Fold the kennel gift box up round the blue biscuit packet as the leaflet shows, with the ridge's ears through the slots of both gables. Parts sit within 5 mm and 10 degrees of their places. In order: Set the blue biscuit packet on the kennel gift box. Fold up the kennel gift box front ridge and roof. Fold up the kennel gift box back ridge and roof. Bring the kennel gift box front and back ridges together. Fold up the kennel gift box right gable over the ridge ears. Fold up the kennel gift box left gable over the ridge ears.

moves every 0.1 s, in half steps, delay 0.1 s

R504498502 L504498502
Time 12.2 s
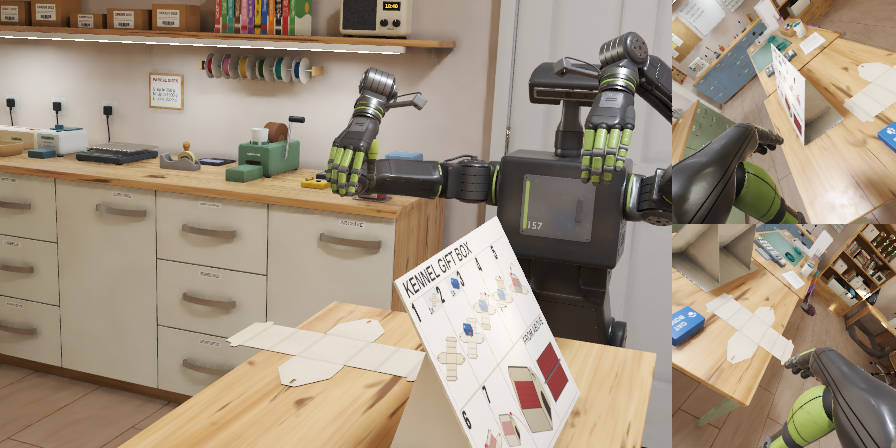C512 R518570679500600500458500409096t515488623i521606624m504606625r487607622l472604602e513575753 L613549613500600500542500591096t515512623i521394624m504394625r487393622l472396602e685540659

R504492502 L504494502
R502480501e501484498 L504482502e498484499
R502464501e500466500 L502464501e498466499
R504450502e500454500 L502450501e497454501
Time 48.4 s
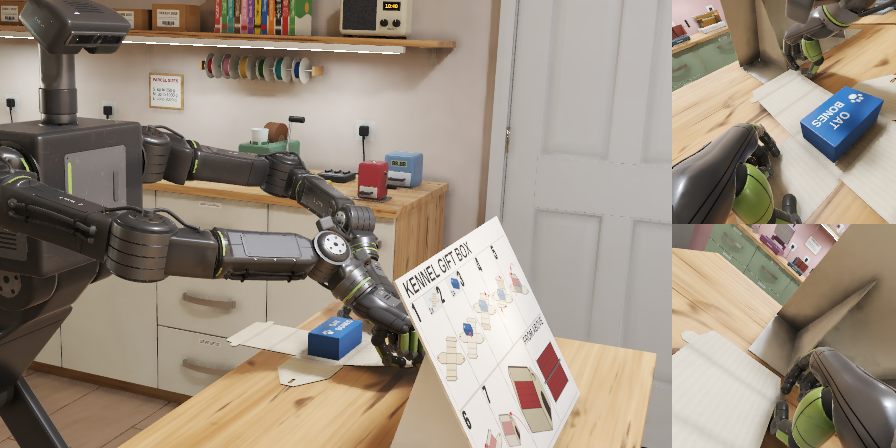C512 R536621571527596488588471462002t518534607i519557609m506545563r490541557l478541552e435571545 L517628625473593474428499570031t515485607i516421608m506456574r490460566l479461559e475572720

R482460513486500467500e488490476
R478462516486500467500e503442490
R475466516487500468500e514396508 Lt498501502
R474468515488498471500e520378535 Li499496502
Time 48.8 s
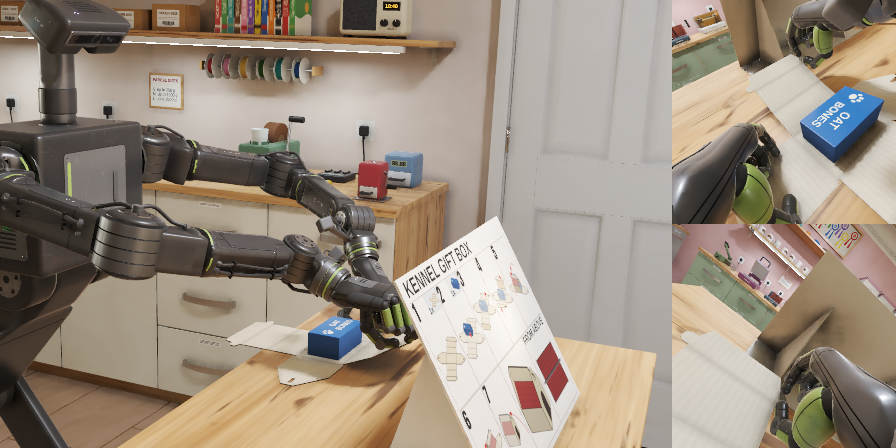C512 R533613572547586479579449466002t518534607i519557609m506545563r490543556l478542551e434566541 L517628625473593474428499570031t515485608i516421608m506456574r490460566l479461559e475572720

R469470515487500473500e517392552
R466470516489500474500e515416560 Li499497502
R464472517490500476500e510436558
R461474518491500479500e508450554
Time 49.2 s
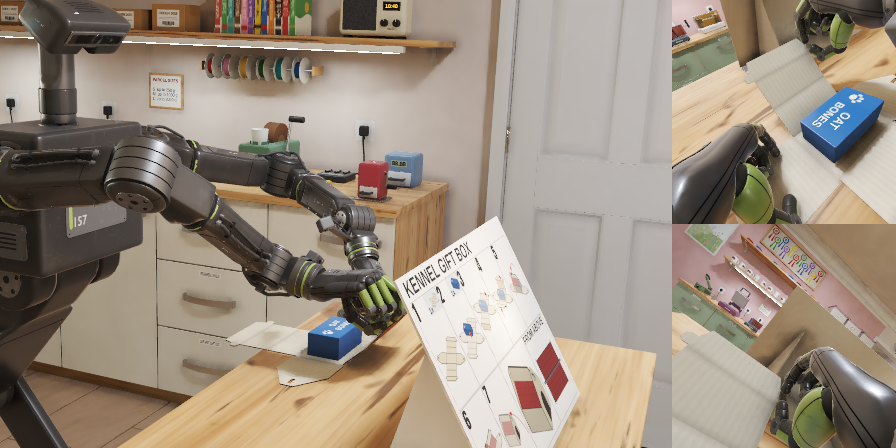C512 R527605575566570472564429473002t518534608i519557609m506545563r490543556l478542551e437540553 L518628625473593474428499570031t515485608i516421609m506456574r490460566l479461559e475572720

R458480519491500484500e505468541 Li499497501
R458484519493500487500e504480531 Lt499500501
R458488519494500490500e503488524
R458492519496500491500t501516488i502486492e501490519
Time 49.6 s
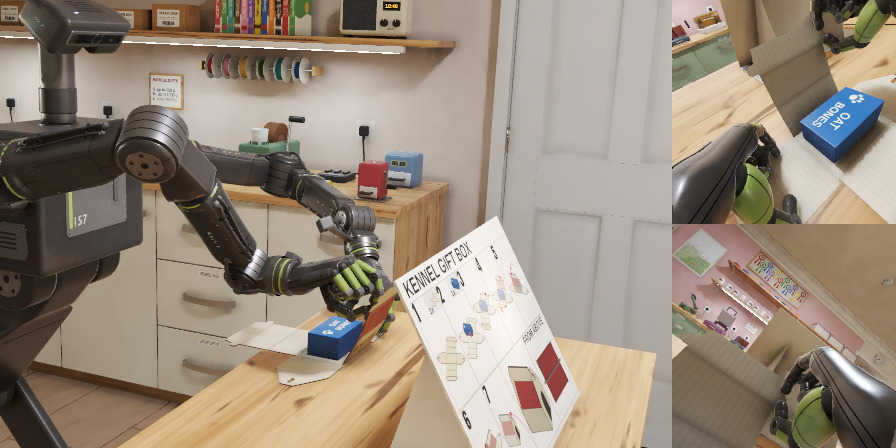C512 R520600578573560469556420477002t518533608i519557607m506545563r490543556l478542551e438535559 L518628625473593474428499570031t515485608i516421608m506456574r490460566l479461559e475572720

R457498518498500495500
R457502518497500496500
R459508517t502517488i502488496
R463512514
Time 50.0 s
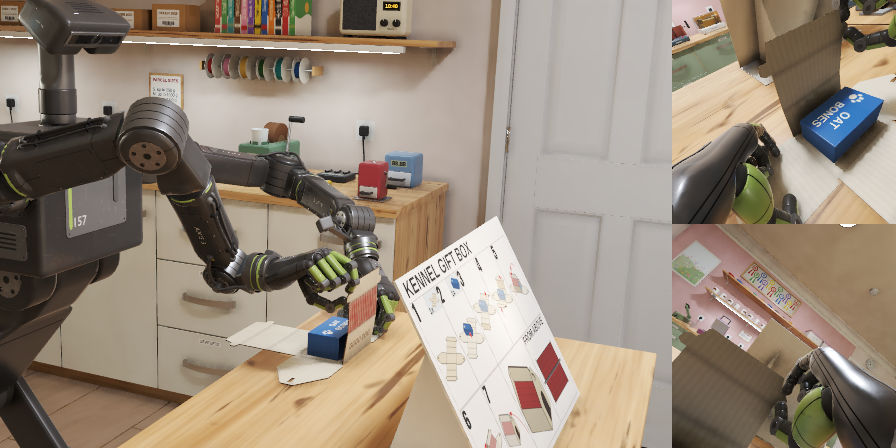C512 R511598582577555467551416479002t518533608i519555604m506545563r490543556l478542551e438533562 L517628625473593474428499570031t515485607i516420608m506456574r490460566l479461559e475572720

R477510508t501518487i501491500
R492508502i501494502 Li499498501
Rt501518488i501493501 L497520501t500501501i499499501
Rt500515490i500495503
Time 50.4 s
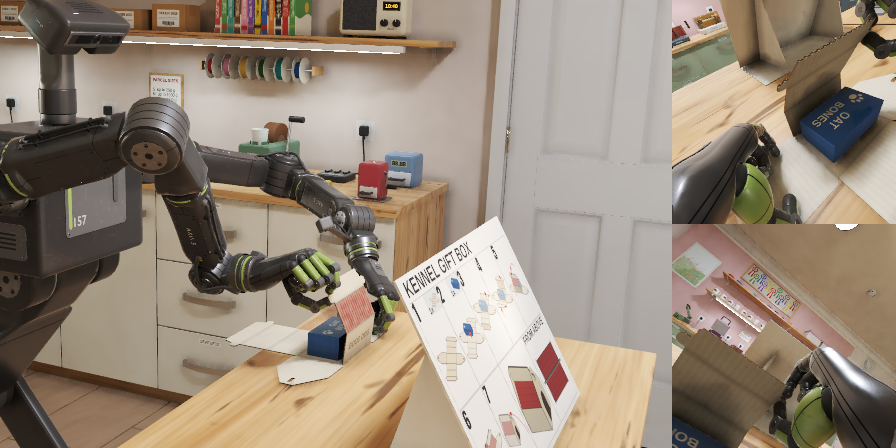C512 R506599584577555467551417479000t519533609i521549600m506545563r490543556l478542551e438534562 L517628625473593474428499570031t515485607i516420608m506456574r490460566l479461559e475572720

Rt499512492i499498504m500500501r500500501l501499501 L495518502
Ri499500505m500500502r500499502l501499502
hold
Rt500512492m500499503r500499502l500499502 Lt499501502
